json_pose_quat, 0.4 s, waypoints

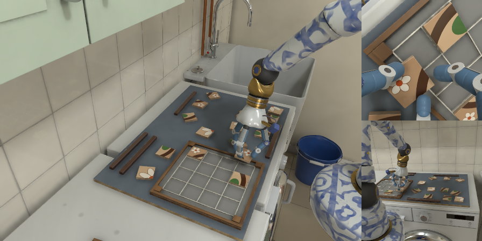R 441 41 71, 3 29 -96, 93 35 14, 40, tips 0 -31 146, 21 12 145, -24 17 146. Base. Camera 307 768 651, 36 -75 -55, -90 -44 2
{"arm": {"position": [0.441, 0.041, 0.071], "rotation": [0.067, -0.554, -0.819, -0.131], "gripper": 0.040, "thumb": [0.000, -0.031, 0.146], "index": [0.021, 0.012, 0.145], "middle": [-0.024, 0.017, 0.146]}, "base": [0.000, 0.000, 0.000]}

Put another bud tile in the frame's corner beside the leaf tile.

{"arm": {"position": [0.424, 0.074, 0.059], "rotation": [0.082, -0.505, -0.850, -0.125], "gripper": 0.026, "thumb": [0.000, -0.026, 0.145], "middle": [-0.020, 0.011, 0.145]}}
